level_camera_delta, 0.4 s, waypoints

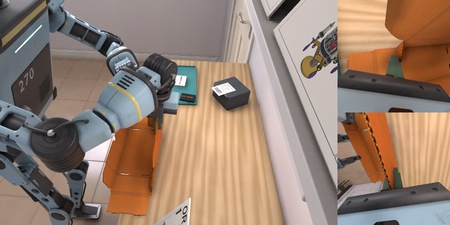R -32 624 630, -6 100 3, 99 6 -10, 3. L -60 771 810, 45 84 -32, -42 -11 -90, 0. Base. Camera 811, 0 67 74, 100 0 0

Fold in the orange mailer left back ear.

R498511500500500503497 L494500457505462508500 B500500500
